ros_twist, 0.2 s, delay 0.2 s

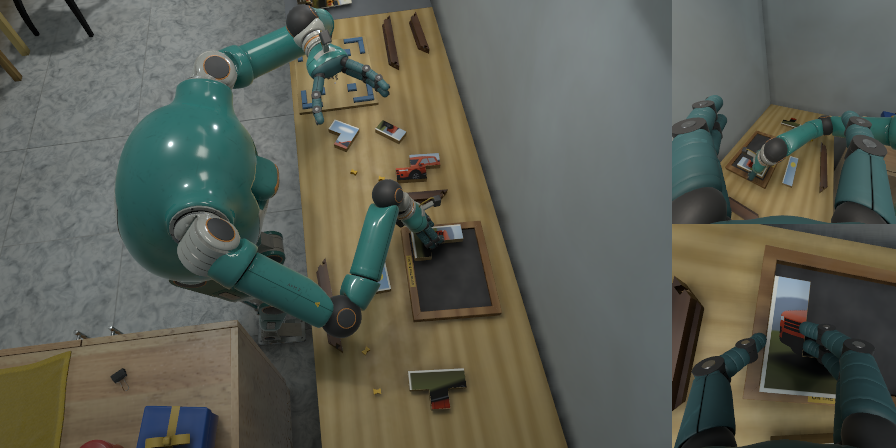R 578 -134 59, 53 -5 -84, 12 -98 13, 38, tips 0 -28 146, 12 25 147, -12 29 147. L 389 -25 471, 34 -93 -15, -94 -34 -6, 126, tips 0 75 145, 12 -74 147, -12 -74 147. Base. Camera 335 -720 1228, -1 48 -87, 99 -11 -7

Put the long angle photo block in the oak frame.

right_twist: {linear: {x: 0.000, y: 0.000, z: -0.032}, angular: {x: 0.00, y: 0.00, z: 0.00}}
right_gripper: {position: 0.021}
right_thumb: {thumb_x: 0.000, thumb_y: 0.009, thumb_z: -0.002}
right_index: {index_x: 0.000, index_y: -0.007, index_z: -0.002}
right_middle: {middle_x: 0.000, middle_y: -0.005, middle_z: 0.000}
left_twist: {linear: {x: 0.000, y: 0.000, z: 0.000}, angular: {x: 0.00, y: 0.00, z: 0.00}}
left_gripper: {position: 0.126}
left_thumb: {thumb_x: 0.000, thumb_y: 0.000, thumb_z: 0.000}
left_index: {index_x: 0.000, index_y: 0.000, index_z: 0.000}
left_middle: {middle_x: 0.000, middle_y: 0.000, middle_z: 0.000}
cmd_vel: {linear: {x: 0.000, y: 0.000}, angular: {z: 0.00}}
